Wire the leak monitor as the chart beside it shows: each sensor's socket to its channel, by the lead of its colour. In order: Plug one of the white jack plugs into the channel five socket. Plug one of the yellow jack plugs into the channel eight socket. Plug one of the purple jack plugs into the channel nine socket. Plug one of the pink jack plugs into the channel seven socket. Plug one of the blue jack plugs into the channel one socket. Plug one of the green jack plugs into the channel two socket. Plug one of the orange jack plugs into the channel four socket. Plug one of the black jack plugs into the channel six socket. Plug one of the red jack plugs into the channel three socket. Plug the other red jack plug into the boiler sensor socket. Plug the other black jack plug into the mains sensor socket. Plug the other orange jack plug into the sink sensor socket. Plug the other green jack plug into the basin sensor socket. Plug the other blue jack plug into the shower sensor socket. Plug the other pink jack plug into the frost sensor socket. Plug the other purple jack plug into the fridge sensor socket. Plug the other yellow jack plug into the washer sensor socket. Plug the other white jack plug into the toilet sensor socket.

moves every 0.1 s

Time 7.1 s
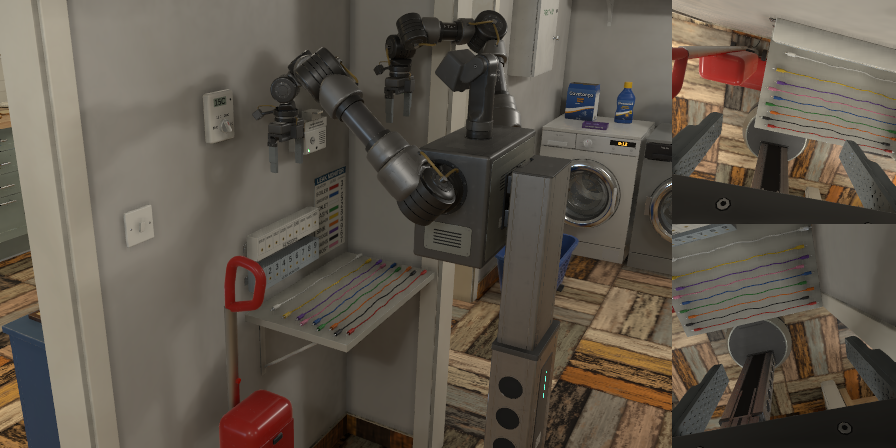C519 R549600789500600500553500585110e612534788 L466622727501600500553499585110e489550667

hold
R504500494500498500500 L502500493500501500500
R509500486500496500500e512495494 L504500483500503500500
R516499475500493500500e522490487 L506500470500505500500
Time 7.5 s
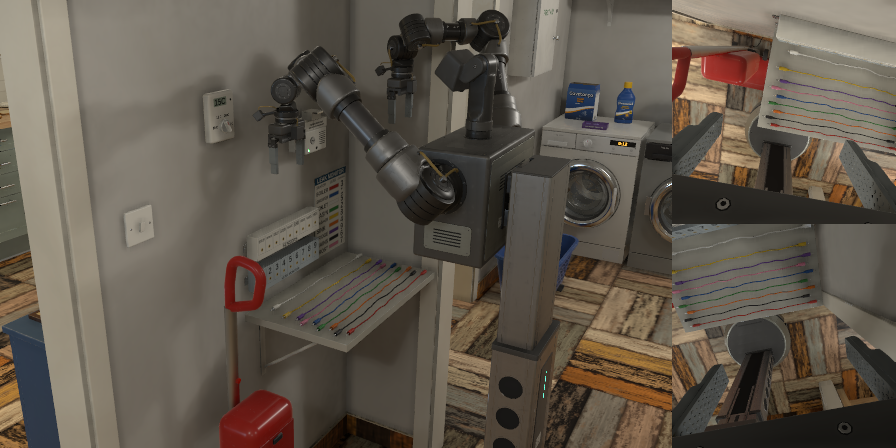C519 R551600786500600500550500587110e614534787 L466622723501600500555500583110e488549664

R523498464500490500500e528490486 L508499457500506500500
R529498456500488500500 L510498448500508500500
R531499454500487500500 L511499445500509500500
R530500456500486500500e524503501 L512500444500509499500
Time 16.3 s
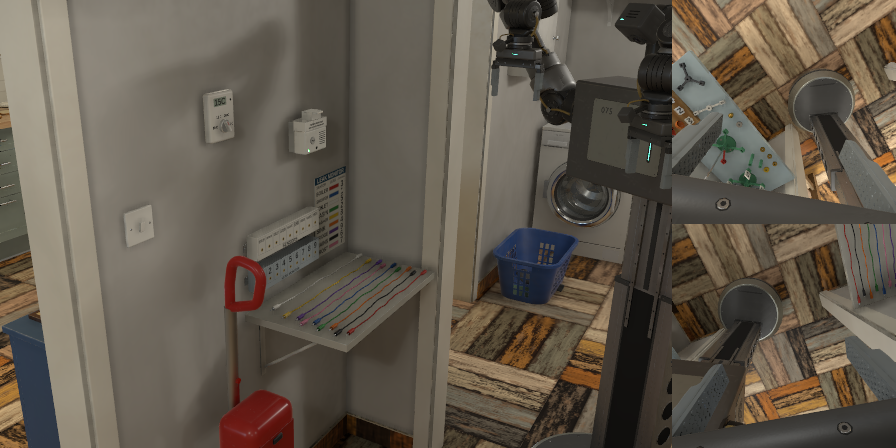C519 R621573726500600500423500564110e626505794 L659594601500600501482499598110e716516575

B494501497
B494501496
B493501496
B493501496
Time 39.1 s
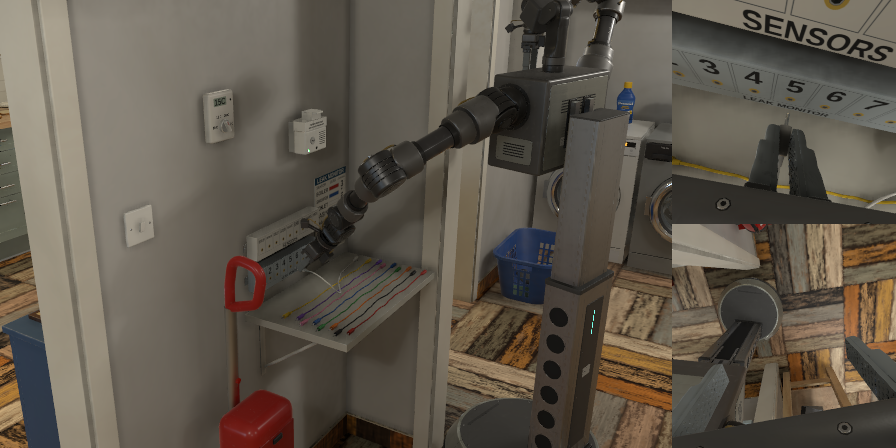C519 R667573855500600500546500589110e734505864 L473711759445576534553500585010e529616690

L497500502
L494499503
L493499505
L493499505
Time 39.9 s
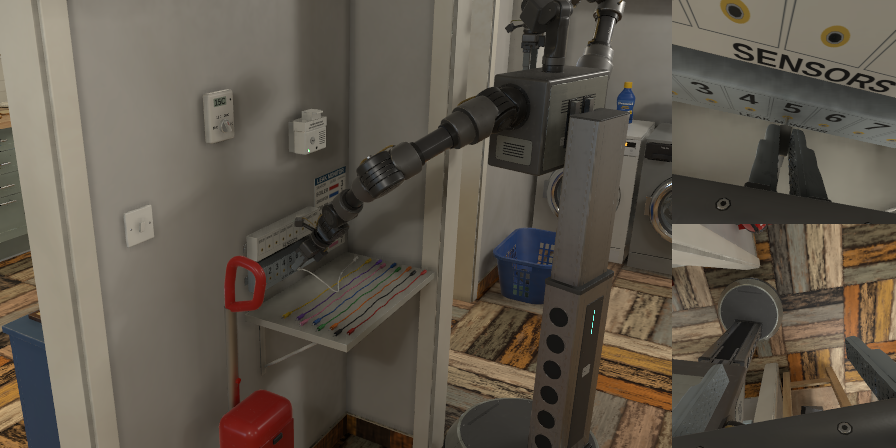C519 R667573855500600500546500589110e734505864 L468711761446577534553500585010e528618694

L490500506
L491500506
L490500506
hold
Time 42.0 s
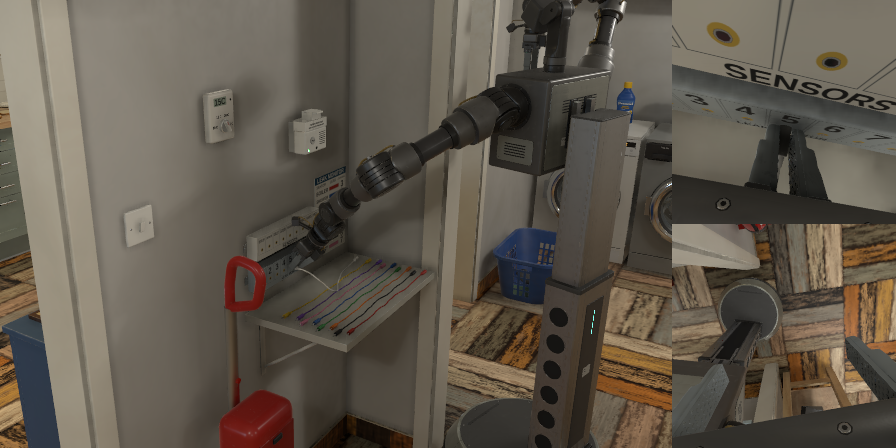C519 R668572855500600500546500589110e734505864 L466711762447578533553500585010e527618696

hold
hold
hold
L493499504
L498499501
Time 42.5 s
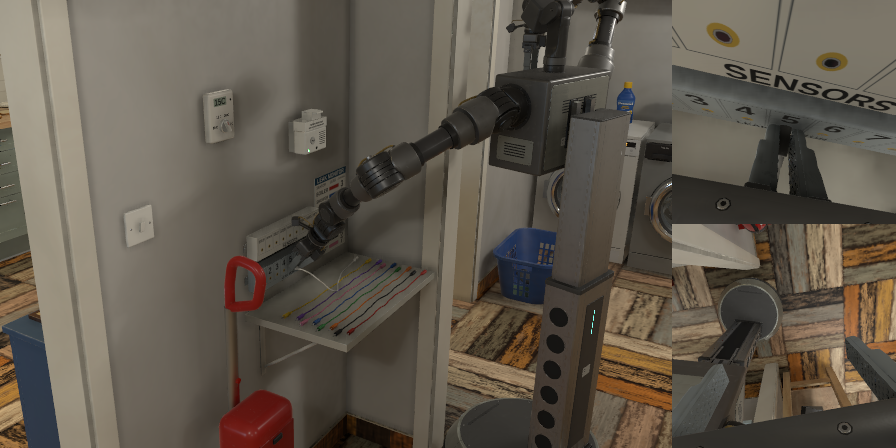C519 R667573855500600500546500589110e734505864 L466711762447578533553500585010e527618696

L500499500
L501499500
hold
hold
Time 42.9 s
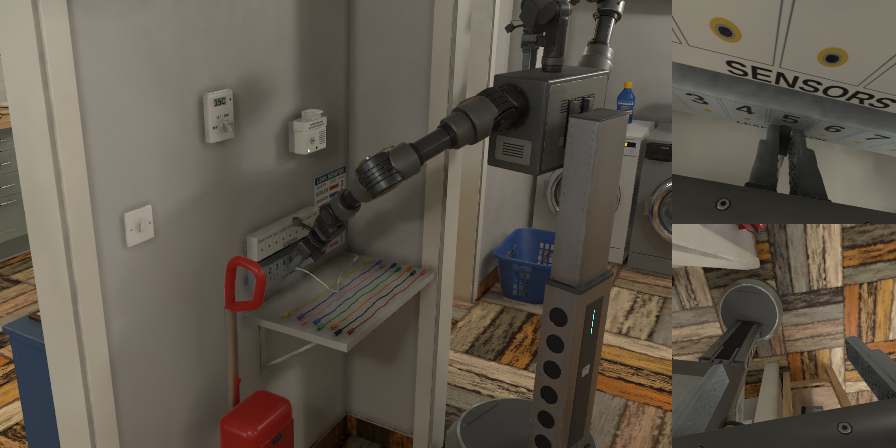C519 R667573855500600500546500589110e734505864 L466711762446577534553500585010e527618695

L501499500
hold
hold
L501499499500500500511
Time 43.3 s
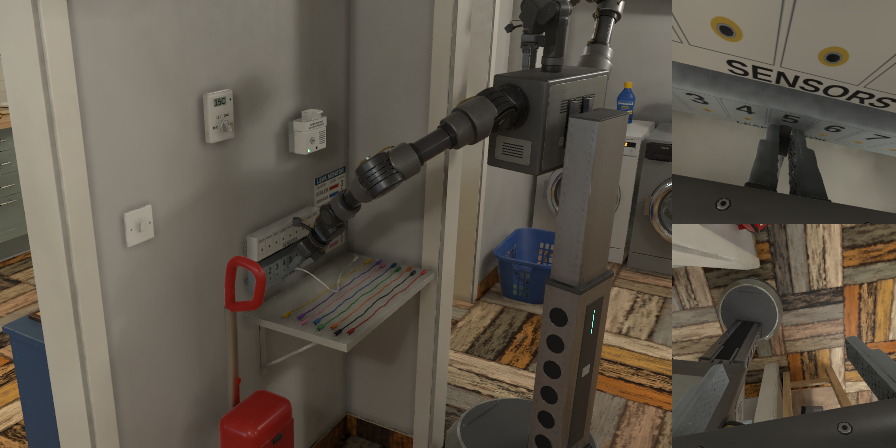C519 R666573855500600500546500589110e734505864 L466711762446577534553500585010e527618694

L501499500
hold
hold
L502495497500499501500e499492496
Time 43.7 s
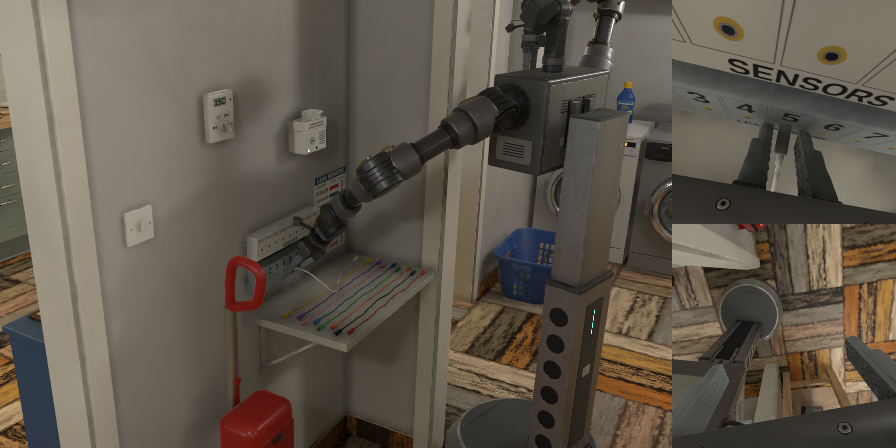C519 R667573855500600500546500589110e734505864 L467711762446577534553500585021e528618694

L506485493500497502500
L507482488501493504500
L507488482502489507500
L506495479503485509503
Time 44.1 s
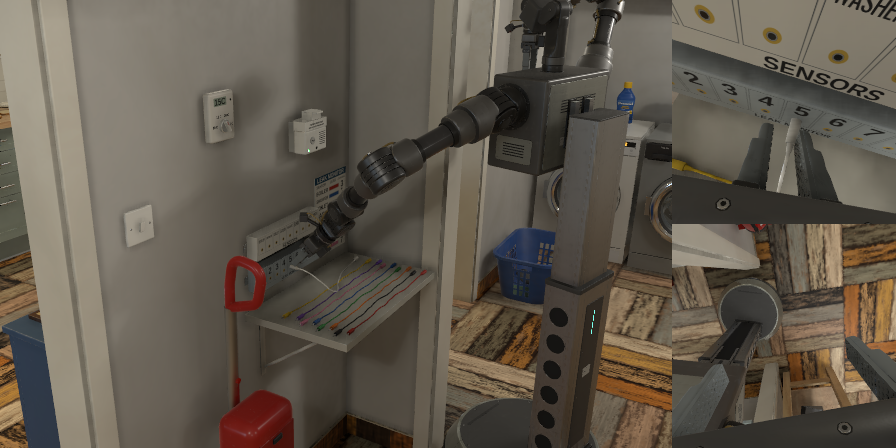C519 R667573855500600500546500589110e734505864 L469705757437572529543501590021e528614690

L504498477503483510500
L504499478503483510500
L504500478503483509500
L504501478502483508500
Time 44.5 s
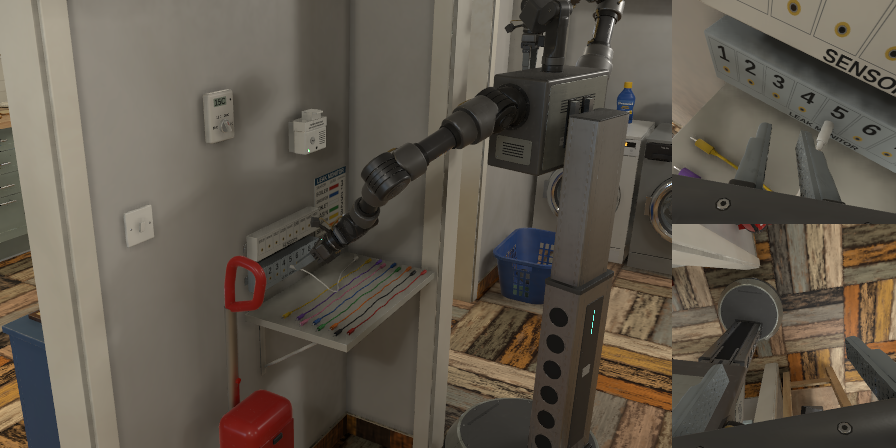C519 R667573855500600500546500589110e734505864 L471705748423562515519501598024e531617687

L502503478502482507500
L501507478501481505500
L500511479501481503500
L497514481501481500500
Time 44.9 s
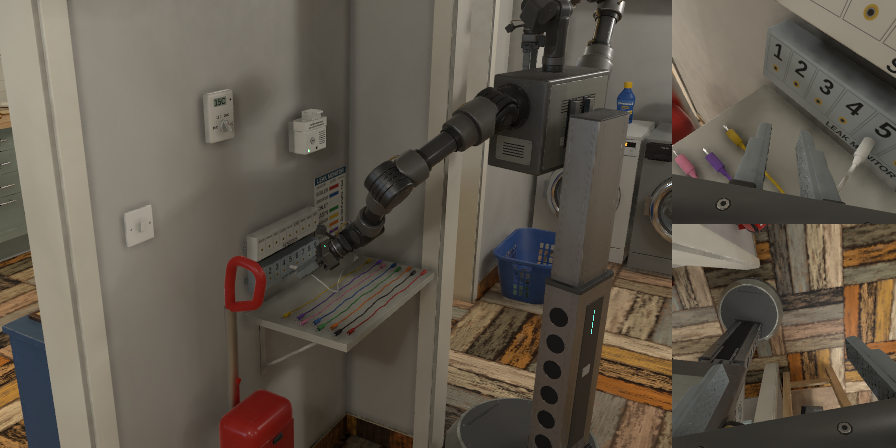C519 R667573855500600500546500589110e734505864 L471708739418557495493499600024e533623689

L495517483501481498500
L495518484501481496500e505519511
L496519485501481495500
L495518486501482494500
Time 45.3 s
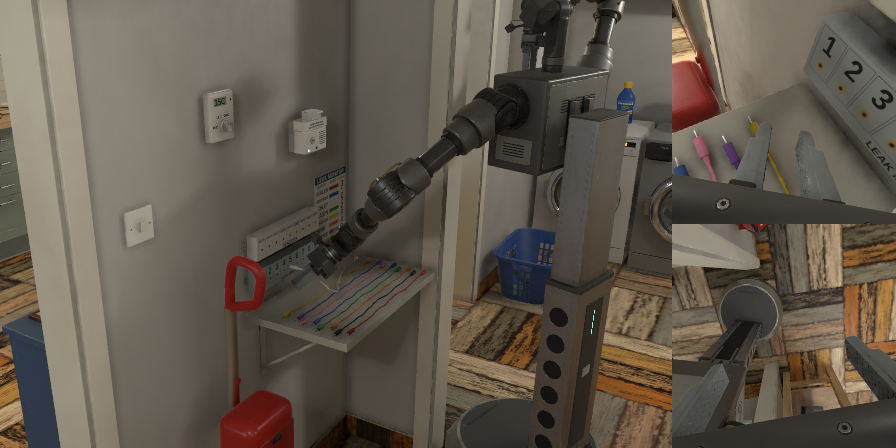C519 R667573855500600500546500589110e734505864 L468716732425562475468499595024e535631693

L497520488503482493500
L497520490504483492500
L497520492505484490500
L498518494505486491500
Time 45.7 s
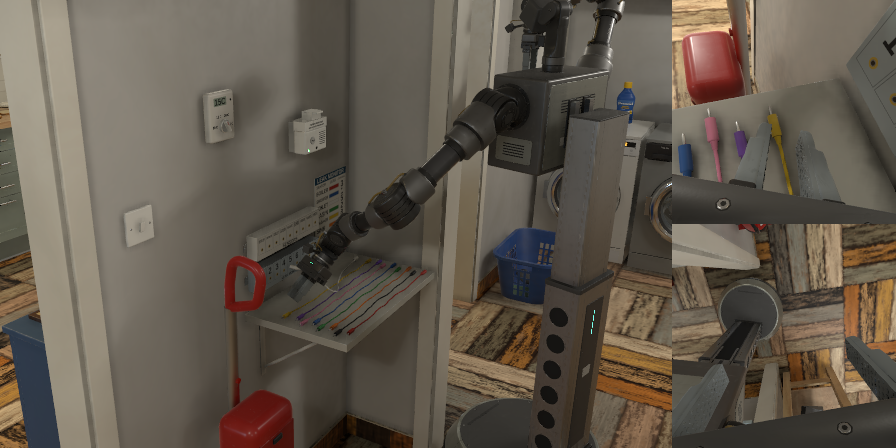C519 R667573855500600500546500589110e734505864 L467724728441572463446499584024e540641699

L499515496505489492500
L499509498503493495500
hold
L500500500
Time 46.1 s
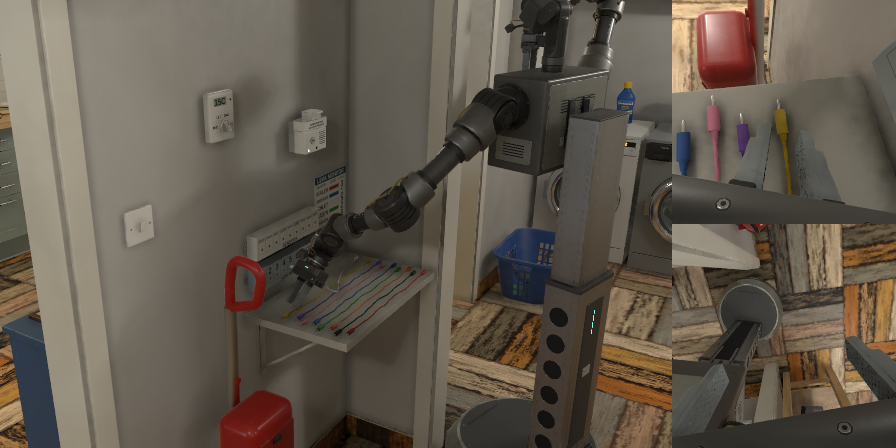C519 R667573855500600500546500589110e734505864 L466727727449576461439500579024e541645704

L501500500500500500500
L500500500
hold
L499501499
L496507495
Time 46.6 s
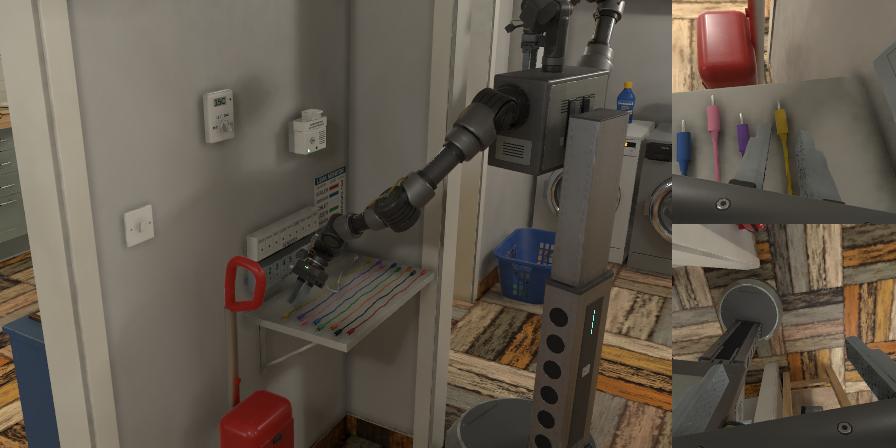C519 R667573855500600500546500589110e734505864 L466728727449576461439500579024e541645705

L492512492
L491514491
L491513493
L494509495
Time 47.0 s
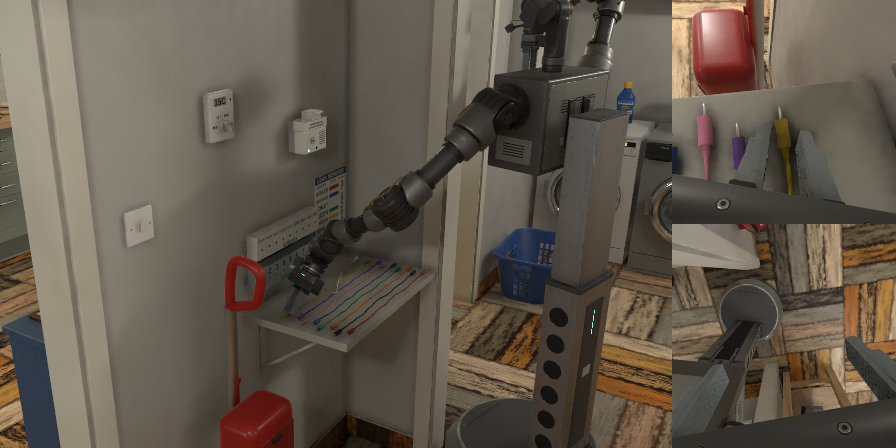C519 R667573855500600500546500589110e734505864 L463733724449577461439500579024e540645708

L497505498
hold
hold
hold
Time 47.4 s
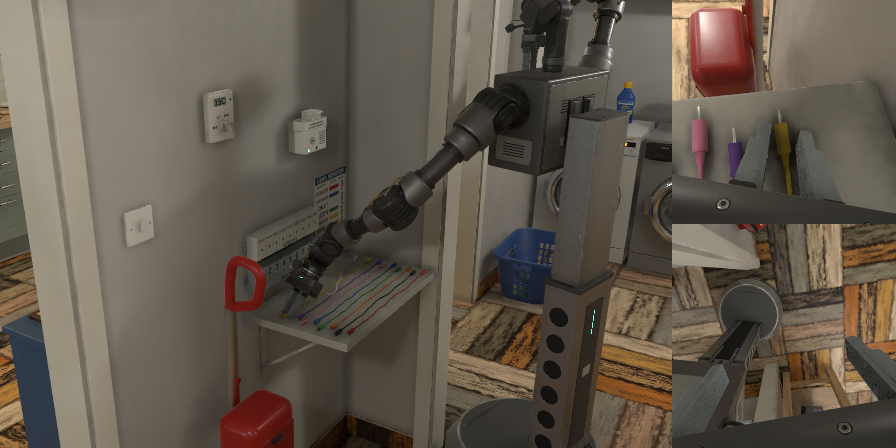C519 R667573855500600500546500589110e734505864 L462734724449576461439500579024e540646710

L500500500500500500475
hold
hold
hold
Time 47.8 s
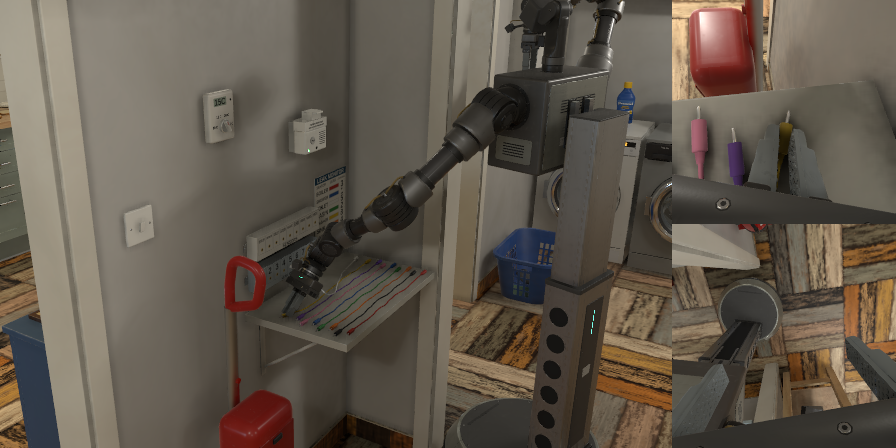C519 R667573855500600500546500589110e734505864 L462734724449576461439500579011e540646710

hold
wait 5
L501500499
hold
hold
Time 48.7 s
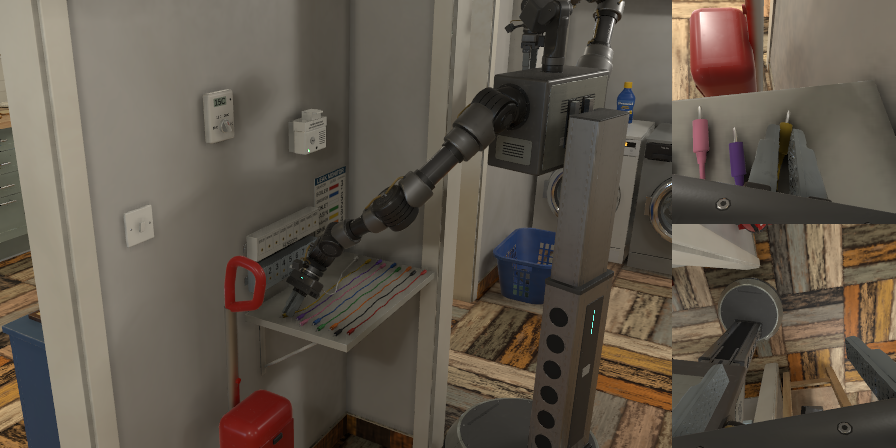C519 R667573855500600500546500589110e734505864 L462734723449576461439500579010e540646709

hold
L501487501500502500500
L504473504500506500500e498486473
L507462507500512500500
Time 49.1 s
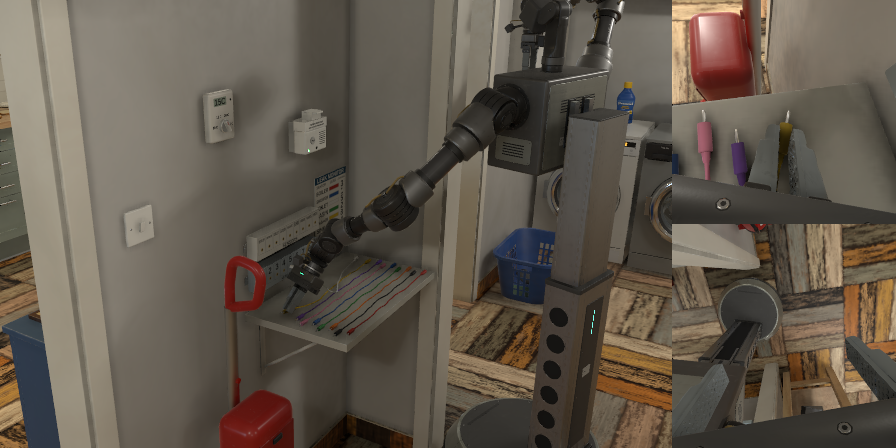C519 R667573855500600500546500589110e734505864 L463729724447576462442500581010e540643704

L511459510500517499500
L514461515500519499500
L516465521500519500500
L518474527500519500500
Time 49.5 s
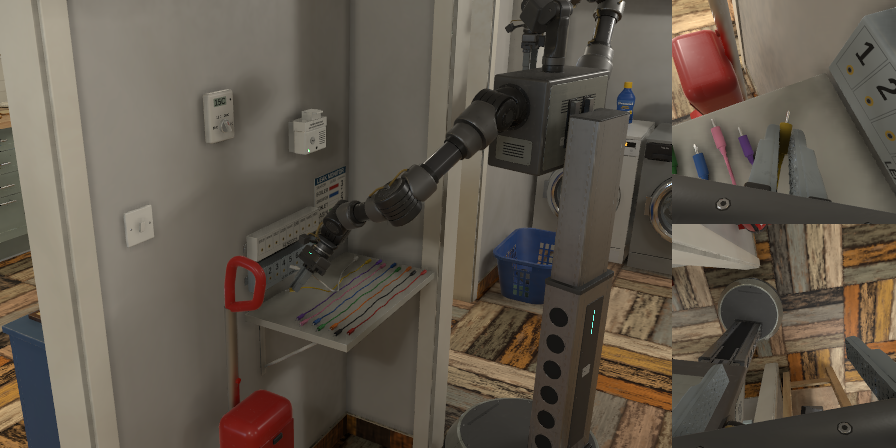C519 R667573855500600500546500589110e734505864 L468715729441577475460500592010e540635690

L519481533500520500500e496484488
L521487539500520499500e495489495
L522490542500519500500e496494499
L523493543500519500500e497497502
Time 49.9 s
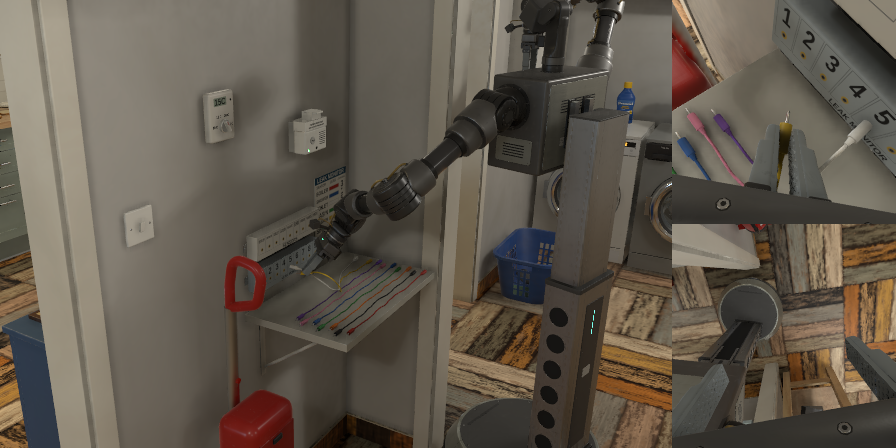C519 R667573855500600500546500589110e734505864 L477707745436577493490500599010e538630687

L524495543500520500500
L524496543501520500500
L524498544501520500500
L522500542500519499500
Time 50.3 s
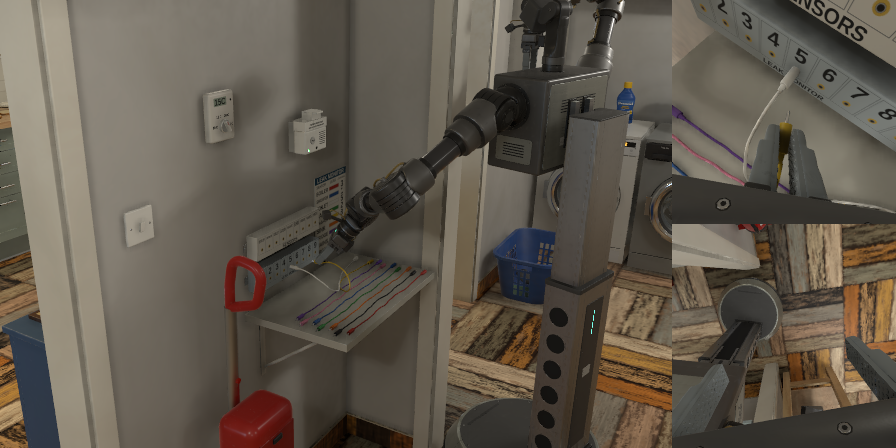C519 R667573855500600500546500589110e734505864 L487706762436576511517500598010e537630689

L518502541500519500500
L507506537500519500500
L496510533501519500500
L486511524501516500500
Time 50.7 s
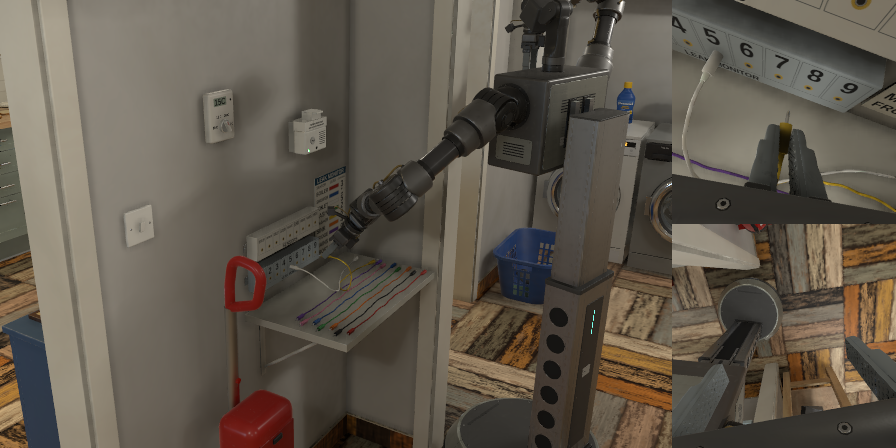C519 R667573855500600500546500589110e734505864 L491708776441577525540501592010e537633694

L484511516500512500500
L489507508500507500500
hold
hold
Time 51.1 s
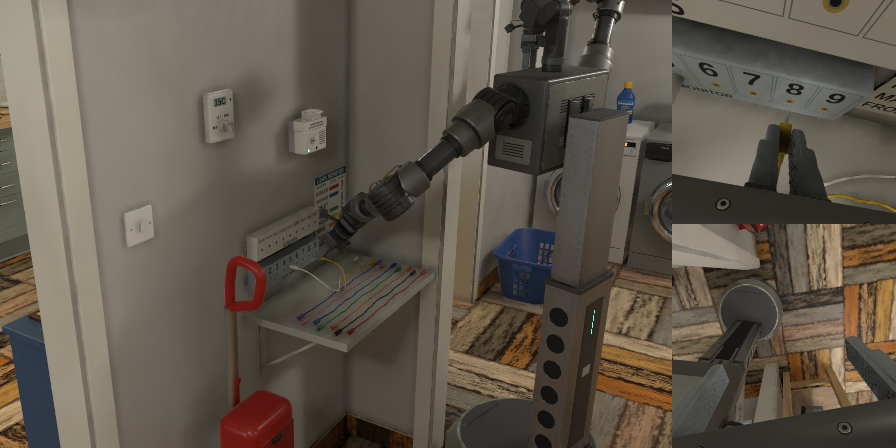C519 R667573855500600500546500589110e734505864 L486711782445577534553500585010e536634697

hold
hold
L497500501
L494501502
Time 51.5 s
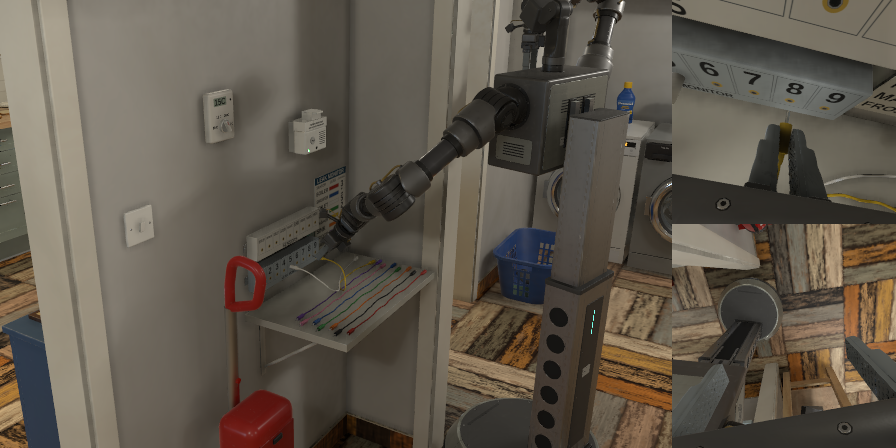C519 R667573855500600500546500589110e734505864 L486711782445577534553500585010e536634697

L493501504
L493500505
L492499506
L490499506
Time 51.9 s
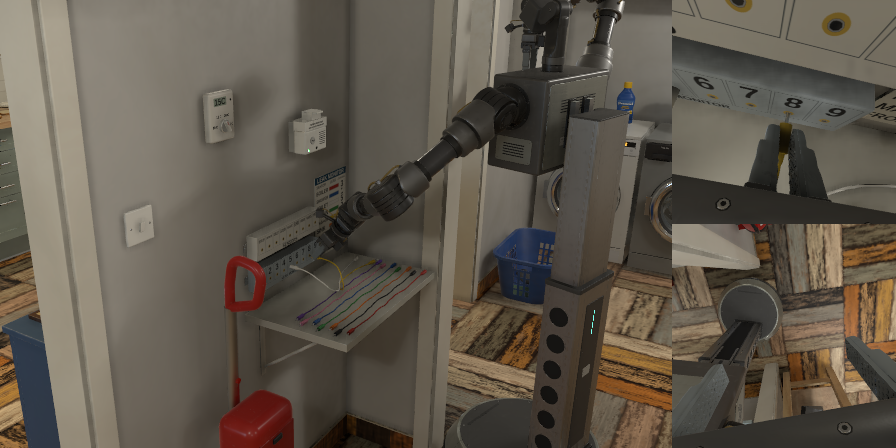C519 R667573855500600500546500589110e734505864 L483711783445577534553500585010e535635700

L489499506
L488500507e495499510
L488500507
L488500506
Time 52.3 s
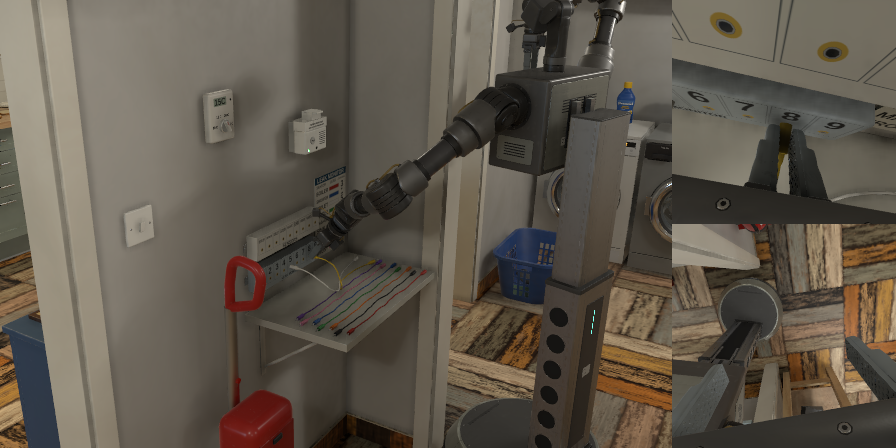C519 R667573855500600500546500589110e734505864 L481712785446577533553500585010e534635703

hold
L490499505501499501500
L494499502
L498499500
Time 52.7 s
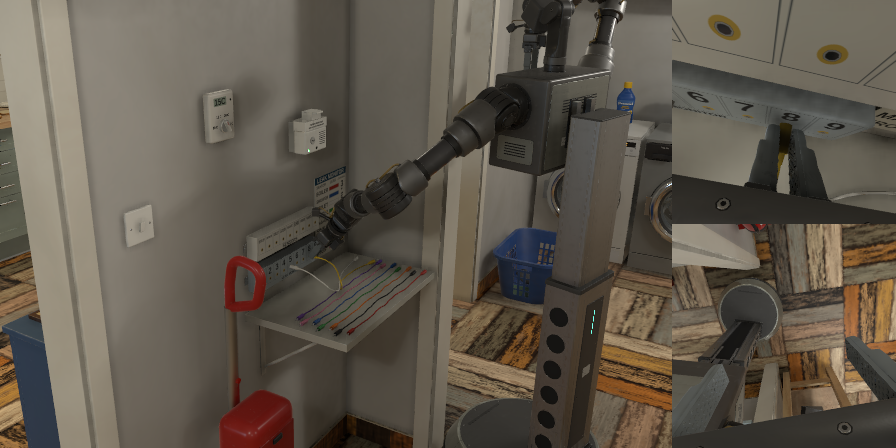C519 R667573855500600500546500589110e734505864 L481712785447578533553500585010e534635703

L500499499
L501499499
L502499499
hold
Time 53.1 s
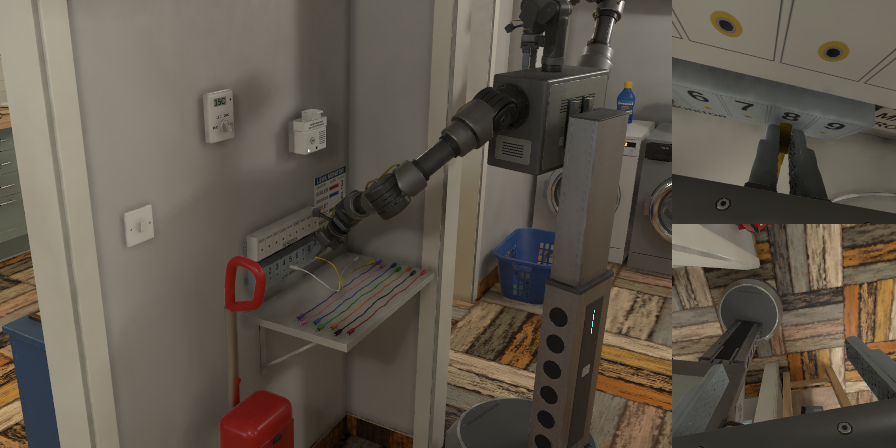C519 R667573855500600500546500589110e734505864 L481712785446577534553500585010e534635702

hold
L500499500
hold
hold
hold
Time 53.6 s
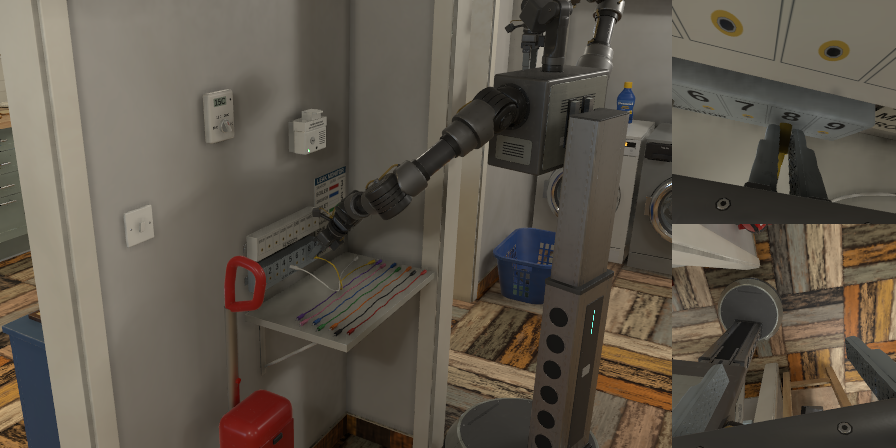C519 R667573855500600500546500589110e734505864 L481712785446577534553500585010e534635702

L500500500
hold
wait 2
L500500500500500500511
hold
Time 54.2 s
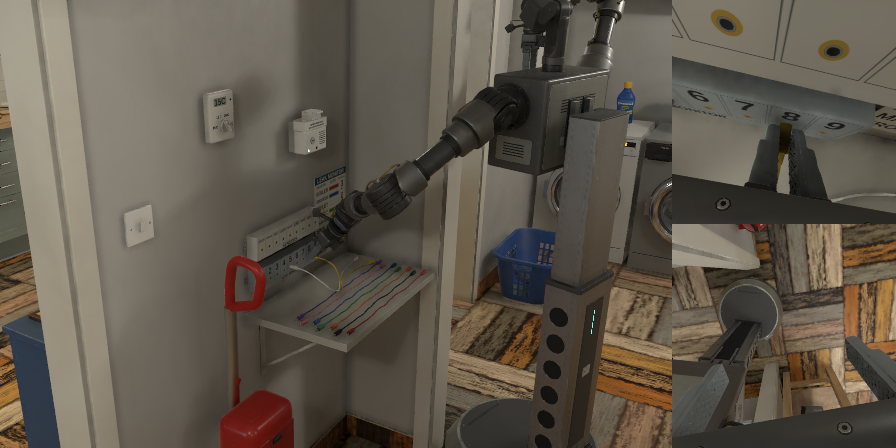C519 R667573855500600500546500589110e734505864 L481712785446577534553500585010e534635702

hold
hold
hold
L503493495500498500500
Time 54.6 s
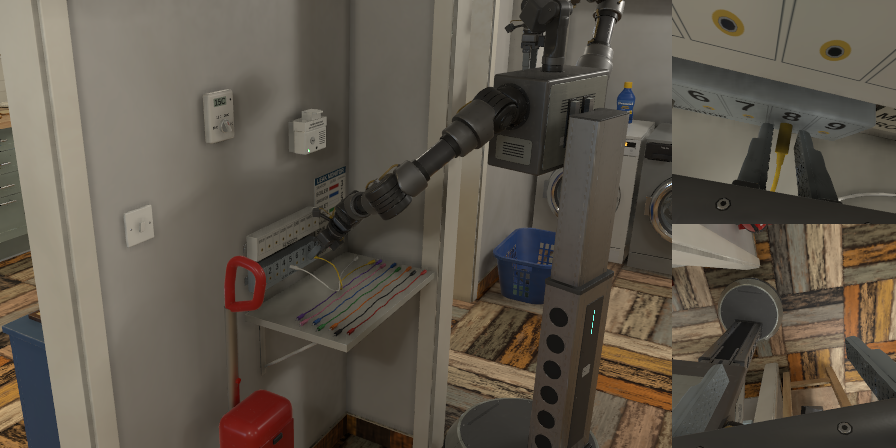C519 R667573855500600500546500589110e734505864 L481712785446577534553500585021e534635702

L506483488500496500500
L506482478500490500500
L502490471500484500500
L499498467500481500500
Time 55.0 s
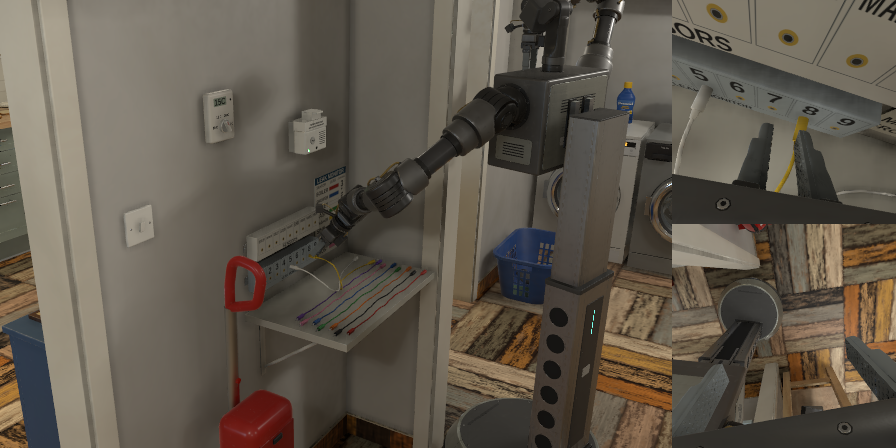C519 R667573855500600500546500589110e734505864 L483706777442577526541500591021e535632696

L497500466500480500500
L497501466500479500500
L498501465499479500500
L499502466499479500500
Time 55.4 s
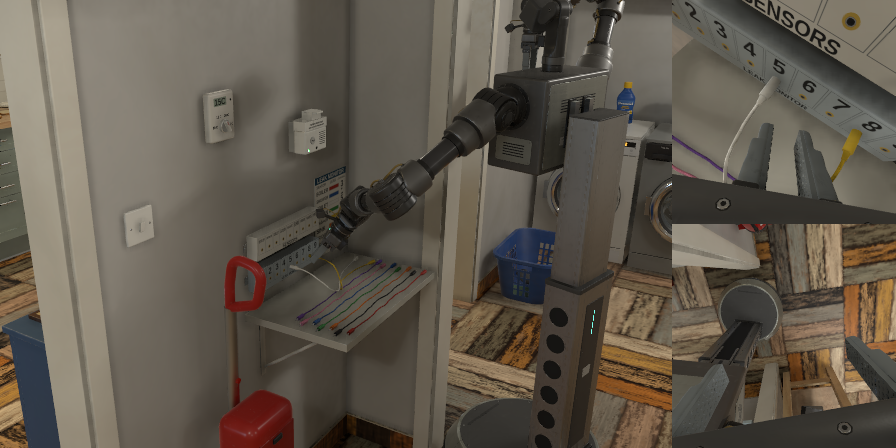C519 R667573855500600500546500589110e734505864 L482706763437577509514500599021e537632692

L498504466500479500500
L498506467500479500500e506508499
L498508468500479500500
L498510469499480500500
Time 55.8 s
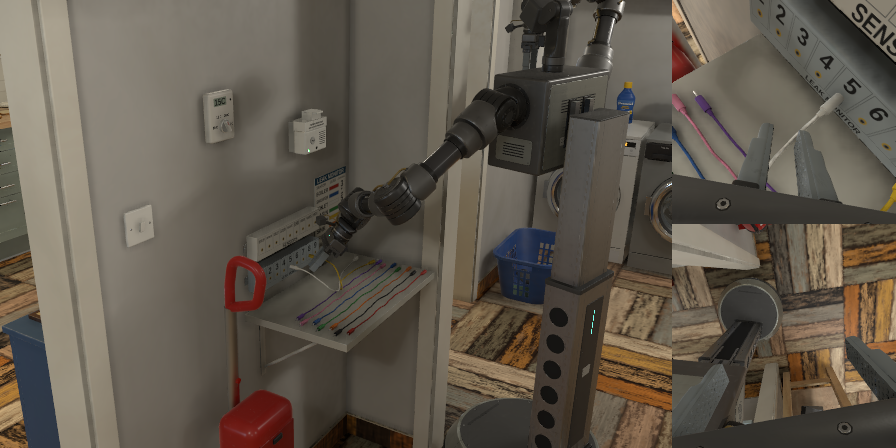C519 R667573855500600500546500589110e734505864 L480708750437577491485499599021e540636691

L497512468499479500500
L498514470500479500500
L498515470500479500500
L498516471499480500500
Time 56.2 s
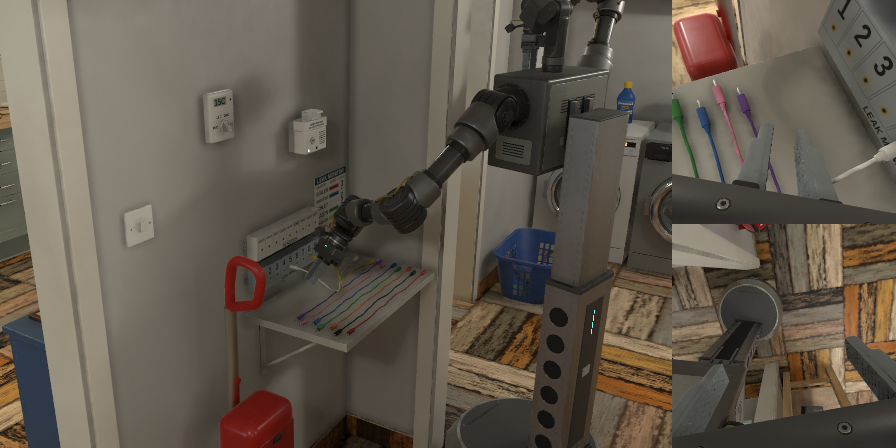C519 R667573855500600500546500589110e734505864 L479714737443577473457500590021e544642693

L497516472499479500500
L497519476500479500500
L496522480500479500500
L496522484499482501500
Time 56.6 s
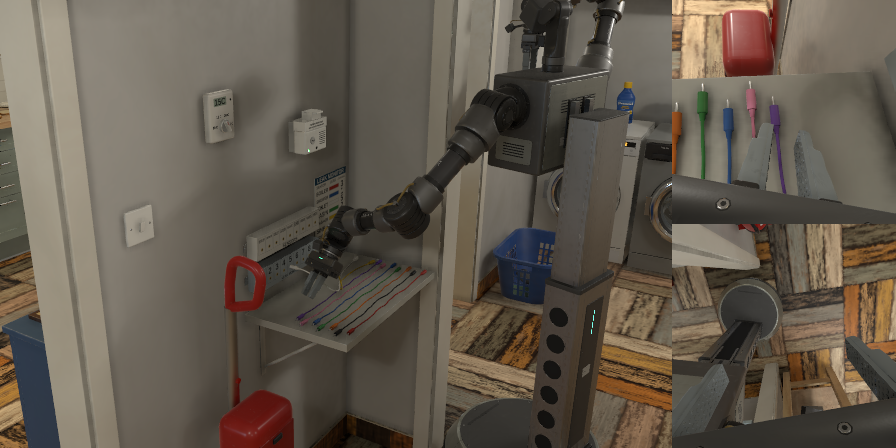C519 R667573855500600500546500589110e734505864 L478722727453577457432500573021e547648699

L496518490500485501500
L498512494500490500500
L499505498
hold
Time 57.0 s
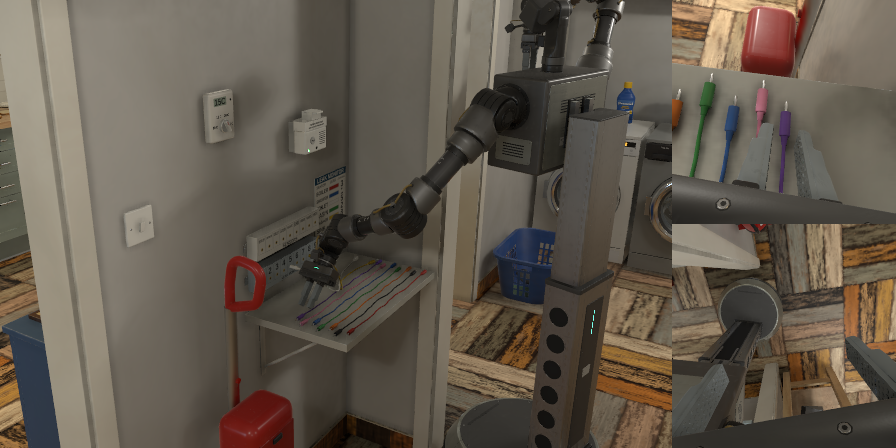C519 R667573855500600500546500589110e734505864 L476727724460577450422500562021e546650705

hold
hold
L496507496
L492514492
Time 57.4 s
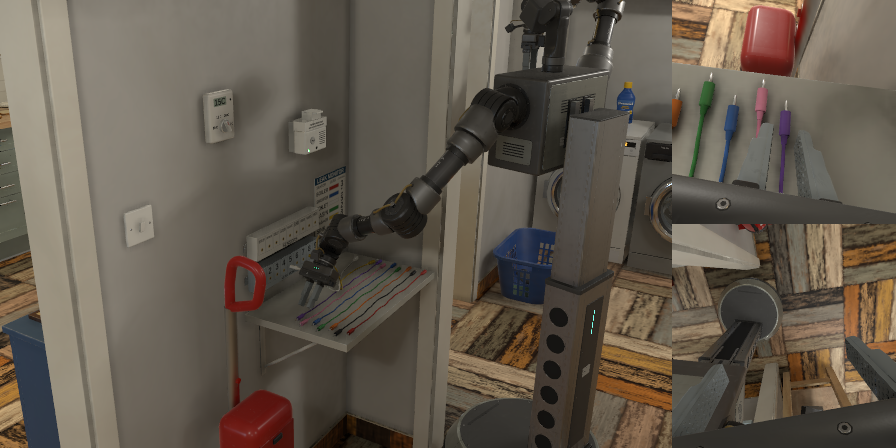C519 R667573855500600500546500589110e734505864 L476728724460577450422500562021e546650706

L491515490
L493513492
L496509495
L499504498
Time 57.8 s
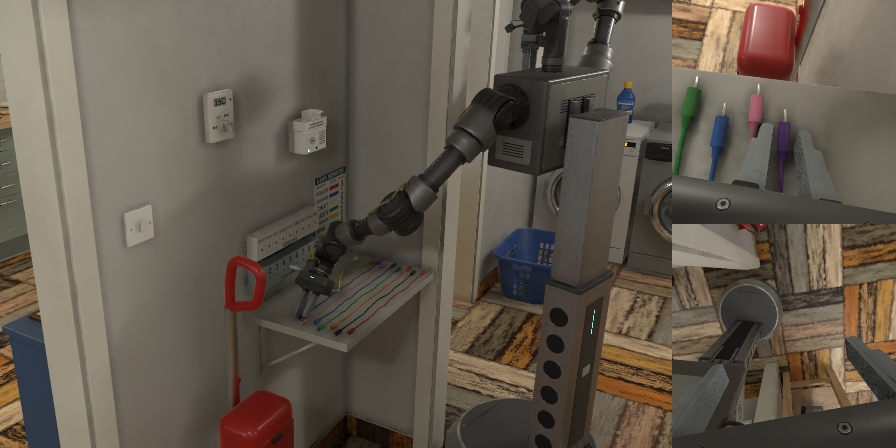C519 R667573855500600500546500589110e734505864 L473734720460577450422500562021e544649708

L500501500
hold
L500500500500500500478
hold
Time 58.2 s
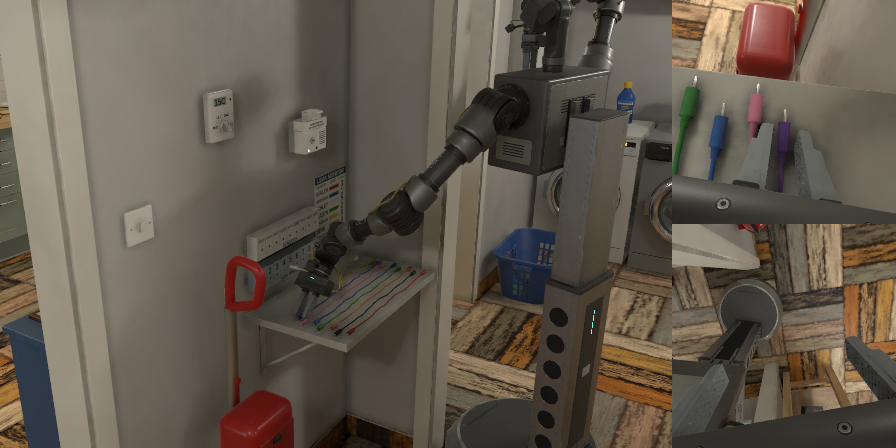C519 R667573855500600500546500589110e734505864 L473734720460577450422500562021e544649709

hold
hold
hold
hold
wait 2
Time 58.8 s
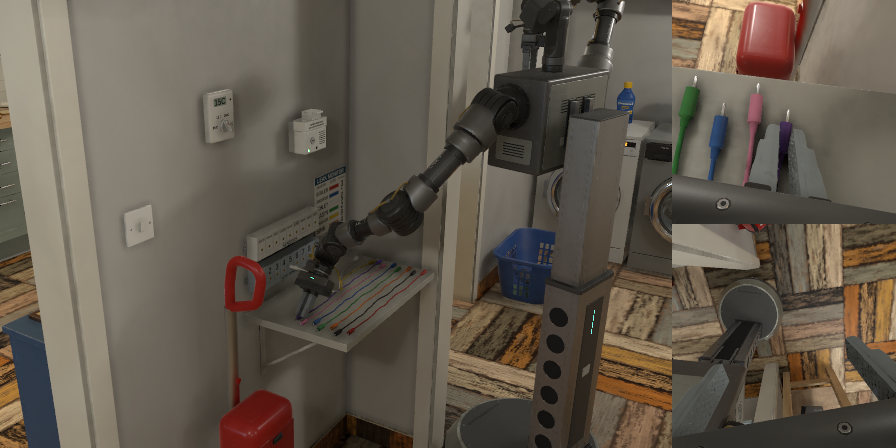C519 R667573855500600500546500589110e734505864 L473734720460577450422500563010e544649708

L501486502500503500500e499494489
L501472506500508500500
L502462510500513500500
L505461515500517500500
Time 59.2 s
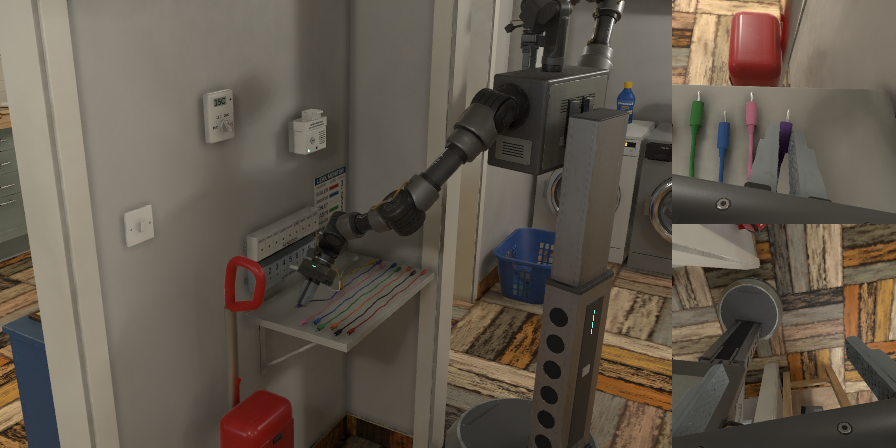C519 R667573855500600500546500589110e734505864 L474723723454577456431500572010e544646701

L506463519500520501500
L508468524500521500500
L510476529500521500500
L512482534500520500500e495490492
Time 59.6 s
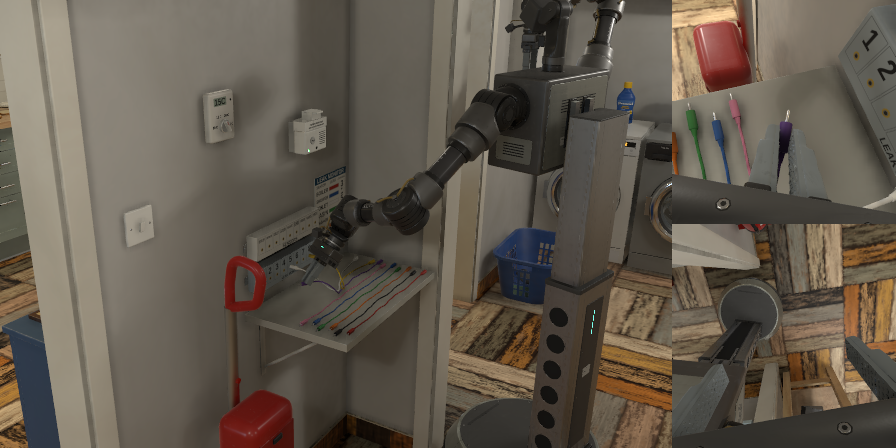C519 R667573855500600500546500589110e734505864 L478711734443576471455500589010e545642692

L515488539500521500500e493490496
L516490542500520500500e492491500
L518493542500520500500
L518494543500521500500
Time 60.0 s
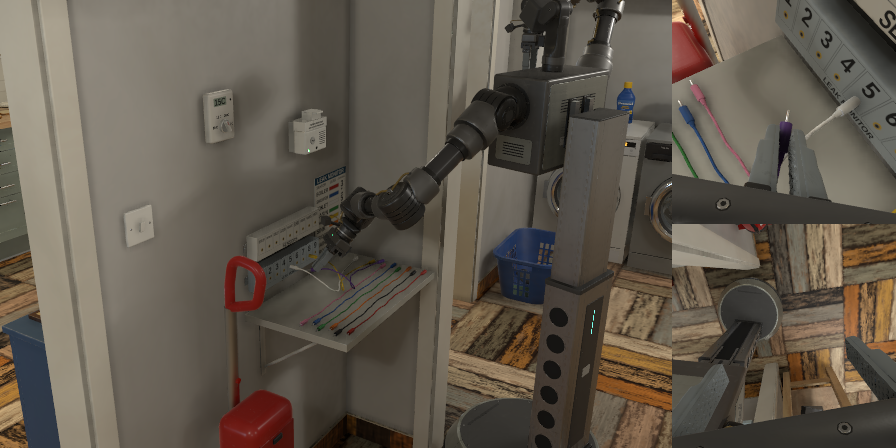C519 R667573855500600500546500589110e734505864 L485707750436576488482500598010e542638692

L518496543500521499500
L517496543501521499500
L518498543501521500500
L519499543501521500500
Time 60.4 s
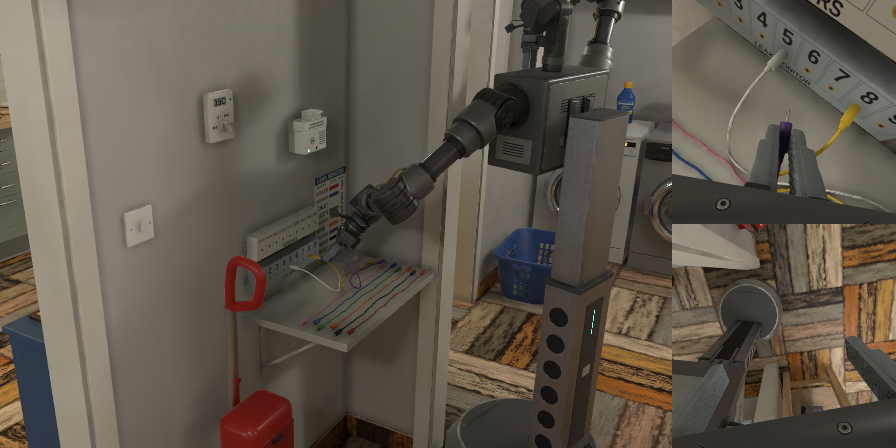C519 R667573855500600500546500589110e734505864 L492706768436577507511500599010e538636694

L518500543500521500500e490496512
L513502541500520500500e491497513
L503506537500520500500e491497513
L492511531501520500500
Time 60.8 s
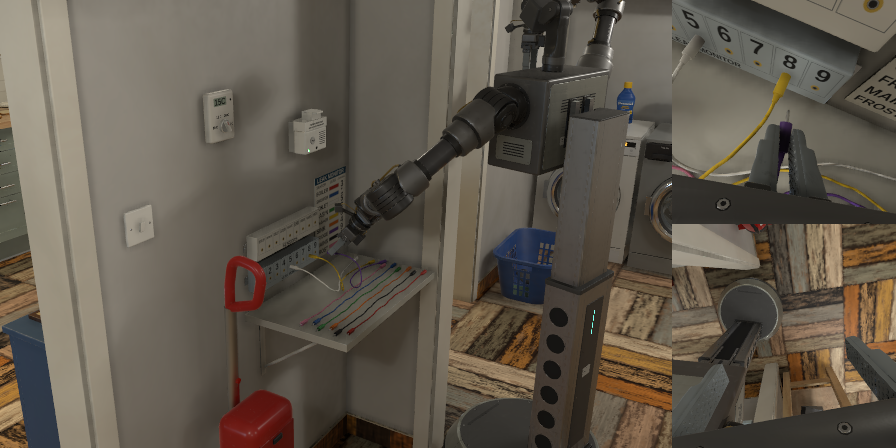C519 R667573855500600500546500589110e734505864 L497707782440577522535500594010e535635699

L485512523501518500500
L484511515500513500500
L489506507500507500500
L496502503
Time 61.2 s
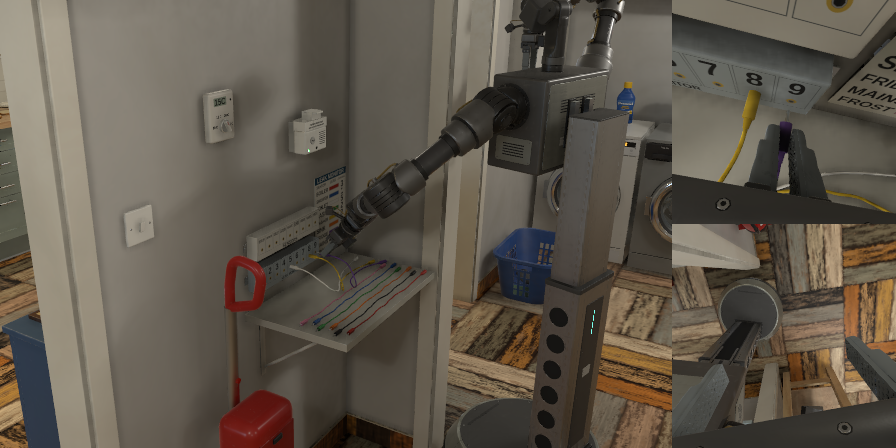C519 R667573855500600500546500589110e734505864 L491712789445576534553500585010e533634703

hold
hold
hold
L498501501
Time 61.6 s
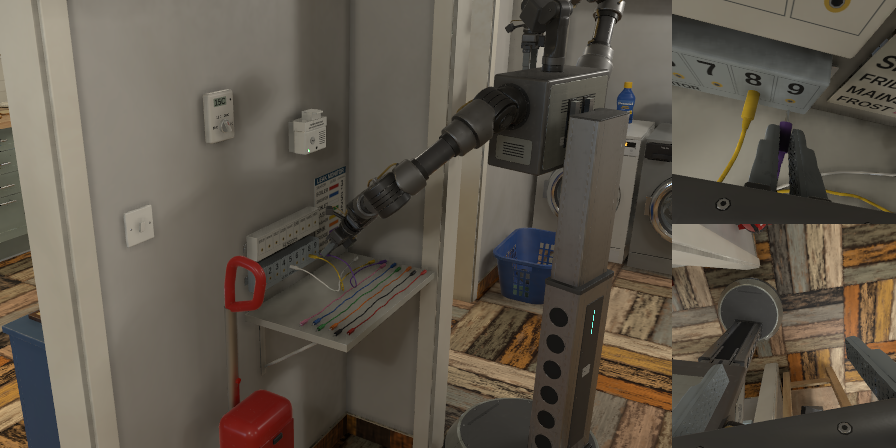C519 R667573855500600500546500589110e734505864 L491711789445576534553500585010e533634703

L495501502
L494500504
L493500504
L492500506
